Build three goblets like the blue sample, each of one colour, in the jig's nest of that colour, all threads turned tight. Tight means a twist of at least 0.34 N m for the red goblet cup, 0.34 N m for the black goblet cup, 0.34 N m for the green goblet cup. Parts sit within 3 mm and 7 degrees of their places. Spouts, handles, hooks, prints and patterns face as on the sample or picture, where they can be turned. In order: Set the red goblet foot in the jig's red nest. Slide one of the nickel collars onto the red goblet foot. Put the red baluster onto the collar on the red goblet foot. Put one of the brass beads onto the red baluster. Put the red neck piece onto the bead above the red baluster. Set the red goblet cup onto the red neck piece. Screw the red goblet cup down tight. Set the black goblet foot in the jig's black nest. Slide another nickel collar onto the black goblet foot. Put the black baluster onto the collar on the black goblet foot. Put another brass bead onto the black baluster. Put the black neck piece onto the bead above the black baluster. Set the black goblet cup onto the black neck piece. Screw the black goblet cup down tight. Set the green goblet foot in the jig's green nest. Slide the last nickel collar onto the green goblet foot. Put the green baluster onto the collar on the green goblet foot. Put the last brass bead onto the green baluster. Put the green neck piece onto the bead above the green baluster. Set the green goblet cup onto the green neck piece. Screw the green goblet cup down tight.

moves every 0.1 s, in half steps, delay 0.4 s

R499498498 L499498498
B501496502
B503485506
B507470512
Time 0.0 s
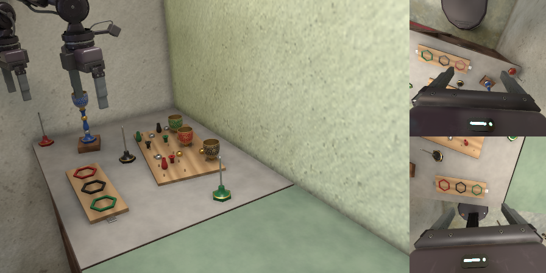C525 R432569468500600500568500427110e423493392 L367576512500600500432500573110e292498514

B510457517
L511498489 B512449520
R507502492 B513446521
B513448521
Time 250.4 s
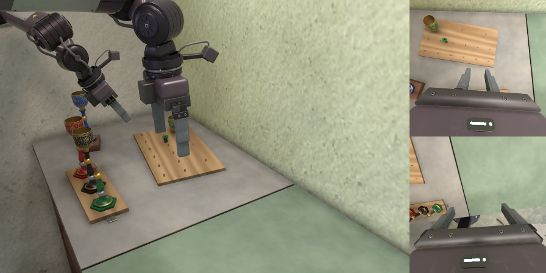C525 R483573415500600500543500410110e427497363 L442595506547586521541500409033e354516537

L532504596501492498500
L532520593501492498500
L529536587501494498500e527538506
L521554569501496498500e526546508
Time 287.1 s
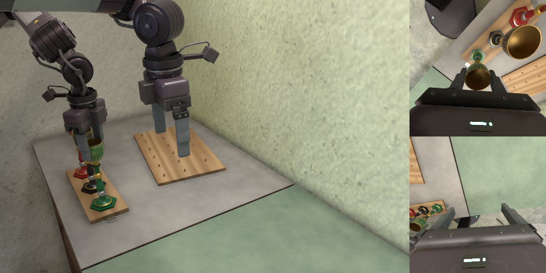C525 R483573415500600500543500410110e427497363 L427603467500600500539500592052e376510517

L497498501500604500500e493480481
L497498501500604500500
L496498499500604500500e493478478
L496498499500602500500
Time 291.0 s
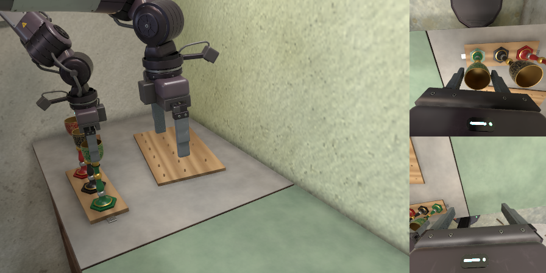C525 R483573415500600500543500410110e427497363 L427603466500600500461500592063e367489494

L497500501500398500500e513518521
L497500501500396500500
L496498499500396500500
L497498501500396500500
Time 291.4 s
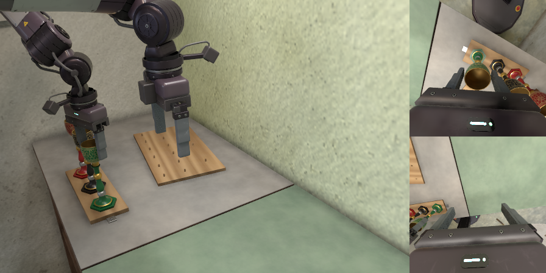C525 R483573415500600500543500410110e427497363 L427603467500600499416500554063e368492499

L497500501500398500500
L497500501500398500500
L496498502500396500500e511520517
L497498501500396500500
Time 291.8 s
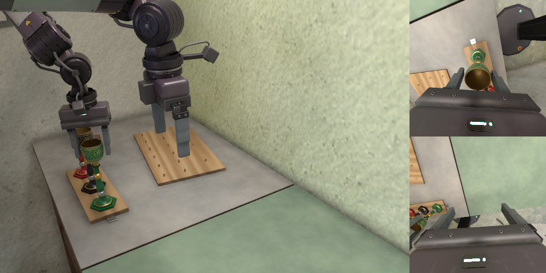C525 R483573415500600500543500410110e427497363 L427603466500600500402500478063e370496505

L497498501500398500500
L497500501500398500500
L497500501500396500500e511522512
L497500501500396500500
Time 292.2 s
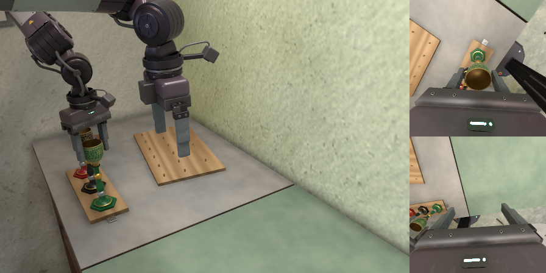C525 R483573415500600500543500410110e427497363 L427603467500600500448500415063e372501510

L497498501500396500500
L497498501500396500500
L497500501500398500500e509520508
L497500501500398500500
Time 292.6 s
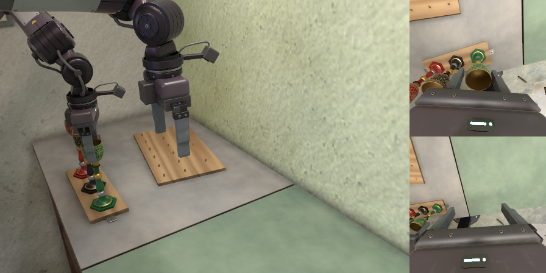C525 R483573415500600500543500410110e427497363 L427603467500600500514500401063e374506514

L497498501500396500500e504502498
L497498501500396500500
L496498499500396500500e504502498
L496500499500396500500e501498496
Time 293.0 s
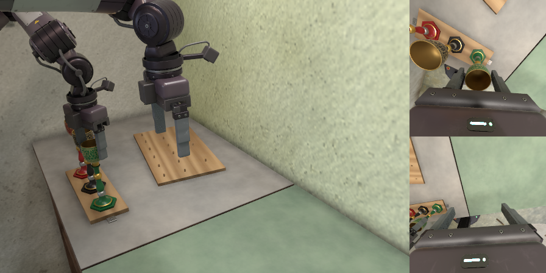C525 R483573415500600500543500410110e427497363 L427603467500600500586500449063e376511517

L497500501500398500500e504502498
L497500501500398500500e502498497
L497498501500396500500
L497498501500396500500e503506502
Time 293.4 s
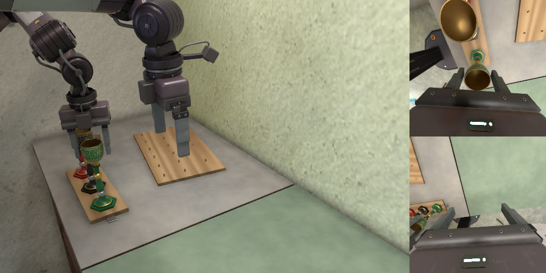C525 R483573415500600500543500410110e427497363 L427603467500600500596500526063e376512518

L497500501498396499500e499498497
L497500501498406499500
L497498501500424500500
L497498501500448500500e506508502
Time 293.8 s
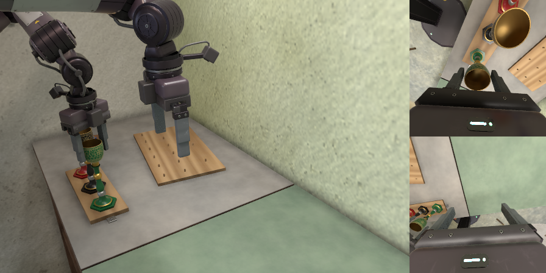C525 R483573415500600500543500410110e427497363 L427603466500600500549500587063e377512517

L497500501500478500500
hold
L497498501500500500500
hold
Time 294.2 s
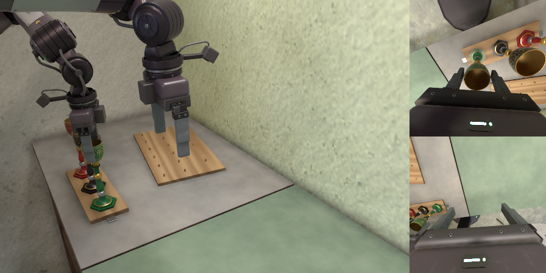C525 R483573415500600500543500410110e427497363 L427603466500600500486500599063e377514518

L497498501500500500484
hold
hold
hold
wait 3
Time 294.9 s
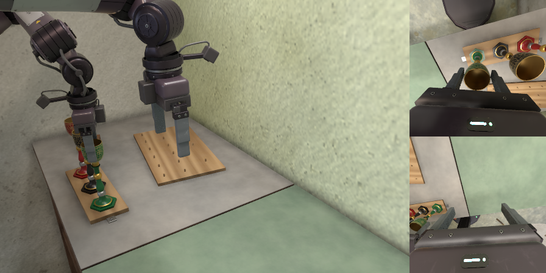C525 R483573415500600500543500410110e427497363 L427603467500600500481500598063e377514518

L497500501498500499495
L497500501498518499500
L497500501500546500500
L497500501500572500500e497486491
L497500501500592500500
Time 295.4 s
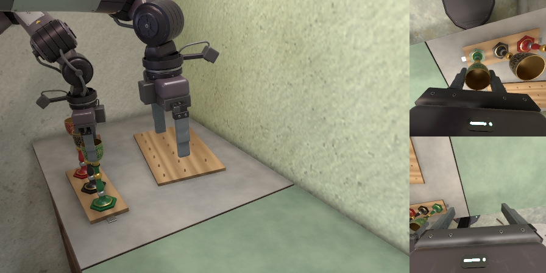C525 R483573415500600500543500410110e427497363 L427603467500600500481500598052e377513518

L496500499500600500500
L496500499500604500500e494478484
L497500501500604500500
L497500501500604500500
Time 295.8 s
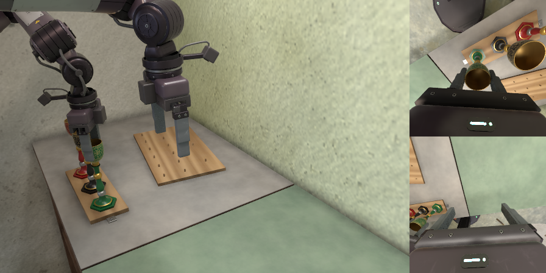C525 R483573415500600500543500410110e427497363 L427603467500600500513500599052e376512517

L497500501500602500500e495480482
L496500502500602500500
L496500502500604500500
L497500501500604500500e494478477
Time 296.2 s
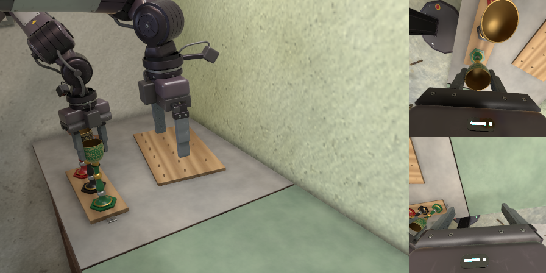C525 R483573415500600500543500410110e427497363 L427603467500600500573500568052e375507514

L497500501502604501500
L496500502502604501500
L496498502500602500500
L496498502502602501500e494478469
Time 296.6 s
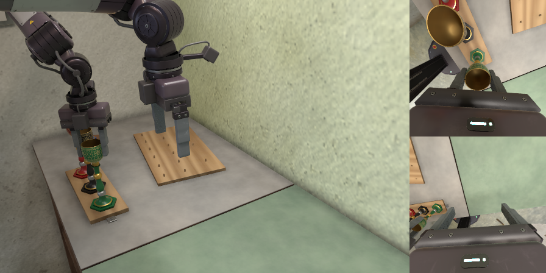C525 R483573414500600500543500410110e427497363 L427603466501600500599499486052e373503511

L496498502503604499500
L496498502501604498500
L499500502501604498500
L499500502501604498500e502492482
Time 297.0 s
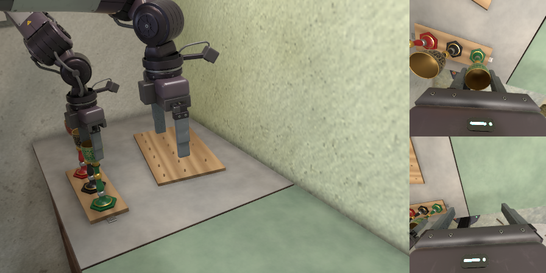C525 R483573414500600500543500410110e427497363 L427603466500600499559499420052e371498507

L499500502501602498500e505502496
L498500503500602500500e503502495
L498498503500604500500e504502498
L497500501501604498500e504504501
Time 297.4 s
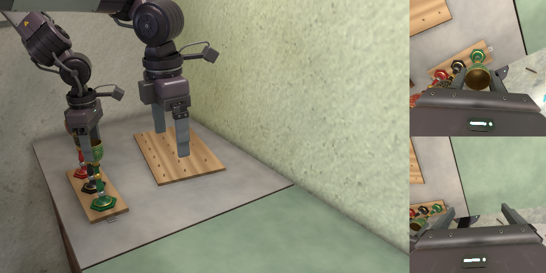C525 R483573414500600500543500410110e427497363 L427603466500600499484499401051e368493501

L498500499501604498500e504502498
L497500501501604498500e504504501
L497498501500604500500
L497500501500602500500e503502499
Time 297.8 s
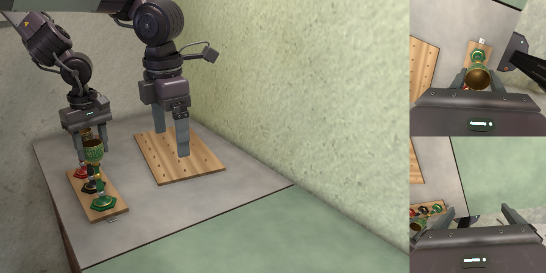C525 R483573415500600500543500410110e427497363 L427603467499600500418499442051e368493500

L497500501500602500500
L496500502500604500500
L496500502500594500500
L497500501500576500500
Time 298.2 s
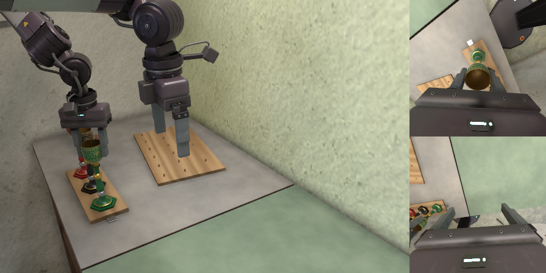C525 R483573415500600500543500410110e427497363 L427603466500600500402500518051e368493499

L497500501500552500500
L497498501500524500500
hold
hold
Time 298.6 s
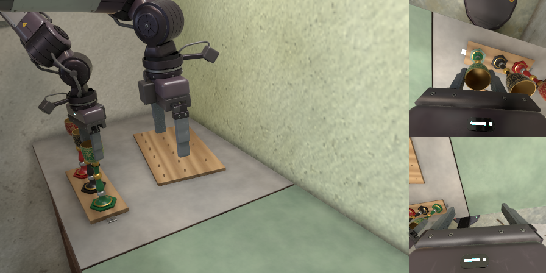C525 R483573415500600500543500410110e427497363 L427603466500600500442500581051e367491497

L497498501500500500511
hold
hold
hold
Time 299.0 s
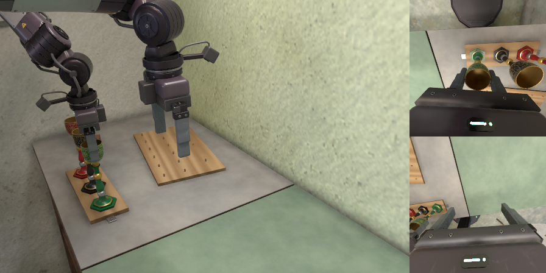C525 R483573415500600500543500410110e427497363 L427603466500600500463500593051e367490494

hold
hold
L496500502500494500500
L496500502500470500500
L497500501500442500500
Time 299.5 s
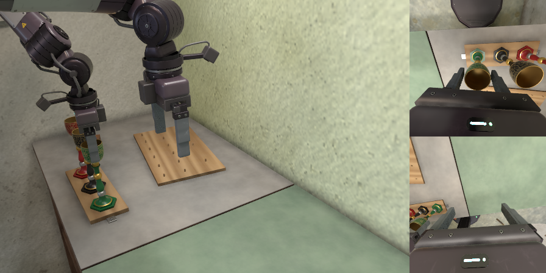C525 R483573415500600500543500410110e427497363 L427603466500600500463500593062e367490494

L499498502498420499500
L497498501500406500500
L497500501500400500500
L497500501500400500500
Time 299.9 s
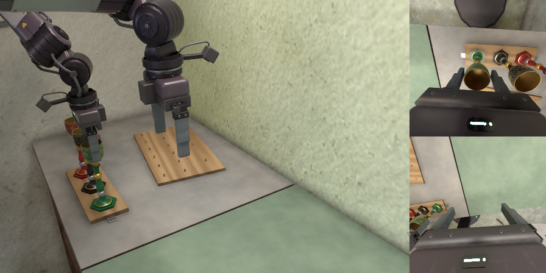C525 R483573414500600500543500410110e427497363 L427603467500600500454500589062e367490495

L497498501500400500500
L497498501501400498500e512518518
L497500501500400500500
L497500501500402500500
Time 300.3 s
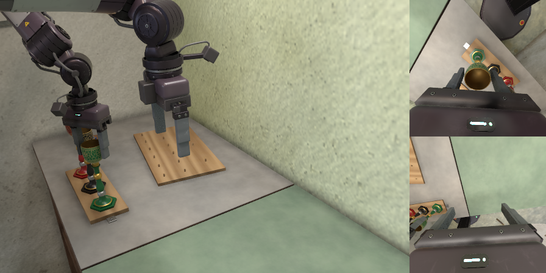C525 R483573415500600500543500410110e427497363 L427603467500600500405500530062e369494502

L497498501500402500500
L497498501500400500500
L497500501500400500500e510520514
L497500501500400500500
